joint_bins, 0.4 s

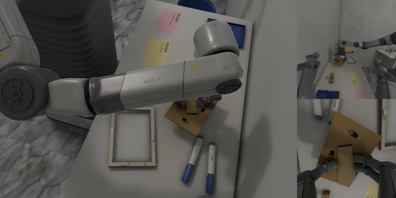R joints 54 43 -40 83 -122 101 13, 587 -295 50, -1 0 -100, -98 -18 1, 31, tips 0 -25 130, 12 21 130, -12 24 131. L joints 43 35 -12 104 121 -77 44, 573 118 327, -5 -100 -7, -100 5 7, 126, tips 0 75 145, 12 -74 147, -12 -74 147. Torso joints 235. Camera 547 -648 646, -12 48 -87, 96 28 2

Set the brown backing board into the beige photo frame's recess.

99 181 139 165 156 112 79 32 128 128 128 128 128 128 128 128 128 128 128 128 128 128 128 128 255 128 128 128 128 128 128 128 128 128 128
